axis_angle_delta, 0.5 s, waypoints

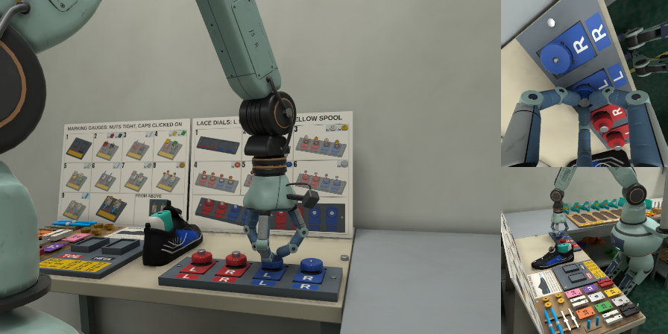R 385 -162 37, 0 0 -100, -50 86 0, 16, tips 0 -15 132, 14 8 132, -14 8 132. Base. Camera -264 -337 265, 95 31 -10, 30 -95 -4

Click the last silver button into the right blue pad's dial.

position: 1.7 -1.5 1.0; rotation: 0.16 -0.15 -0.97 0.9; gripper: 1.7; thumb: 0.0 -0.2 0.1; index: 0.1 0.1 0.0; middle: -0.1 0.1 0.1
base: 0.0 0.0 0.0
